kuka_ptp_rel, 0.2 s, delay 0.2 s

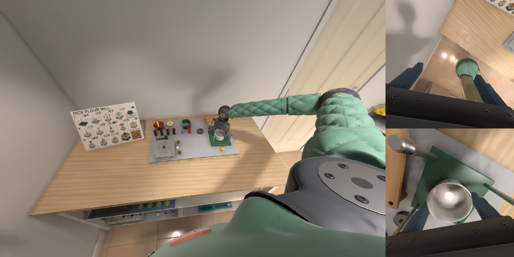R joints 70 72 -101 101 -103 62 -75, 655 -533 73, 0 0 -100, -95 -31 0, 87. L joints -2 113 14 112 115 -92 25, 589 555 633, 0 0 -100, 0 -100 0, 110. Torso joints 908. Base. Head -26 45. Camera 135 -36 810, 63 -31 -71, -44 -90 0

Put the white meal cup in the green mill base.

R: PTP_REL {A1 -0.01, A2 -0.08, A3 -0.01, A4 -0.08, A5 0.02, A6 -0.01, A7 0.00}
R: GRIP(77.2)
L: PTP_REL {A1 -0.11, A2 0.05, A3 0.04, A4 -0.05, A5 0.03, A6 0.04, A7 -0.03}
